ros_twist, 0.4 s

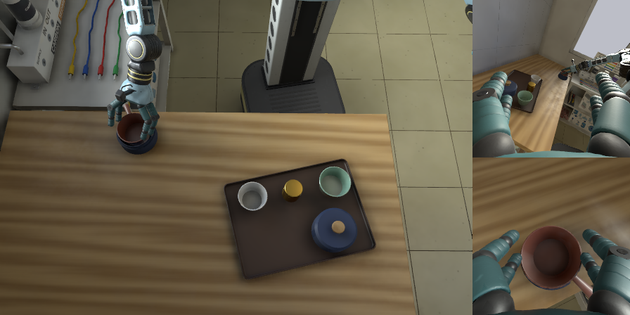R 326 -613 83, 57 -38 -73, -55 -83 0, 82, tips 19 -49 131, 19 49 131, -19 50 131, -19 -51 131. L 483 191 349, 10 -99 -7, -93 -12 34, 112, tips 19 66 131, 19 -66 131, -19 -66 131, -19 66 131. Base. Camera 810 -411 1030, -34 6 -94, 17 99 1

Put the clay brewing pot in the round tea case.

right_twist: {linear: {x: 0.000, y: 0.001, z: -0.004}, angular: {x: 0.00, y: 0.00, z: 0.00}}
right_gripper: {position: 0.112}
right_thumb: {thumb_x: 0.000, thumb_y: -0.027, thumb_z: 0.000}
right_index: {index_x: 0.000, index_y: 0.030, index_z: 0.000}
right_middle: {middle_x: 0.000, middle_y: 0.056, middle_z: 0.001}
right_ring: {ring_x: 0.000, ring_y: -0.055, ring_z: 0.000}
left_twist: {linear: {x: 0.000, y: 0.001, z: 0.000}, angular: {x: 0.00, y: 0.00, z: 0.00}}
left_gripper: {position: 0.112}
left_thumb: {thumb_x: 0.000, thumb_y: 0.000, thumb_z: 0.000}
left_index: {index_x: 0.000, index_y: 0.000, index_z: 0.000}
left_middle: {middle_x: 0.000, middle_y: 0.000, middle_z: 0.000}
left_ring: {ring_x: 0.000, ring_y: 0.000, ring_z: 0.000}
cmd_vel: {linear: {x: 0.000, y: 0.000}, angular: {z: 0.000}}
